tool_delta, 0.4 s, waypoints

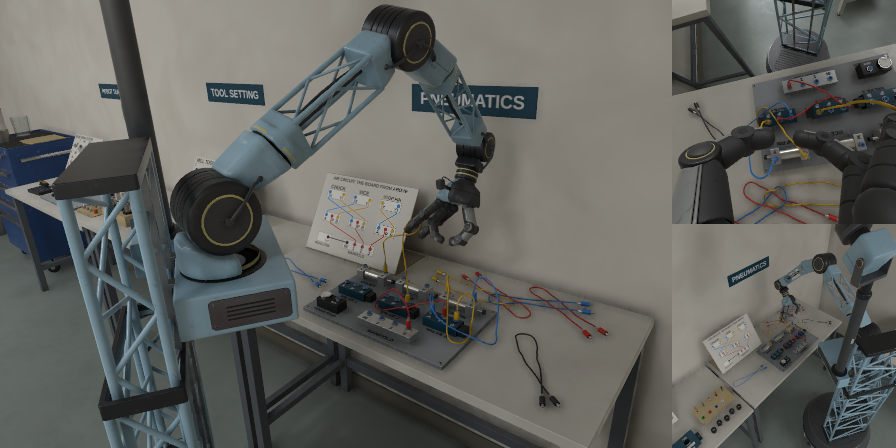R 262 557 1228, -36 84 -40, -58 14 81, 21, tips 0 -23 158, 30 125 157, 0 21 160, -30 125 157. Camera 795, -2 37 93, 100 6 0

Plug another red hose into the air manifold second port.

R495451446505486533501t500500500m500500500r500500500
